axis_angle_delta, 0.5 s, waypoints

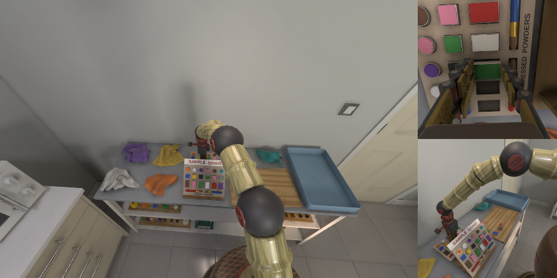R 749 61 851, -1 0 -100, -96 29 1, 41. Base. Camera 61 174 1742, 70 -16 -69, -22 -98 0

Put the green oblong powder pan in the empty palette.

position: 0.1 0.0 -1.4; rotation: -0.47 -0.88 0.04 0.4; gripper: 3.5
base: 0.0 0.0 0.0
